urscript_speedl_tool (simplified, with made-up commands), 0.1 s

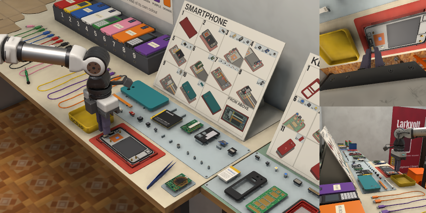R -204 910 1251, -1 100 0, 64 1 -77, 12. Camera 949, -3 56 83, 100 5 0

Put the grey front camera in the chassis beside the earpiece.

speedl(in_tool([0.040, 0.018, -0.031, 0.00, -0.01, -0.44]), a=5)
rq_move(214)
